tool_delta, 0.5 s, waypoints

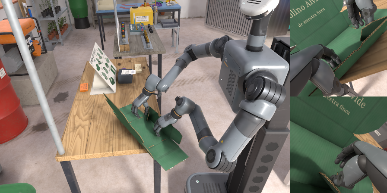R -47 804 1018, 9 100 2, -93 9 -35, 30, tips 18 23 124, 26 71 125, 6 70 125, -15 71 121. L 78 831 909, -1 98 20, 97 -4 25, 58, tips 17 -10 124, 27 -83 124, 6 -85 125, -16 -84 121. Base. Camera 1655, -2 55 83, 100 3 0

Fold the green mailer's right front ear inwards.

R425557494489515510501t499500499i500500500r500500500 L497499512496503499501t500500499i500500500m500501500r499494502 B500500500
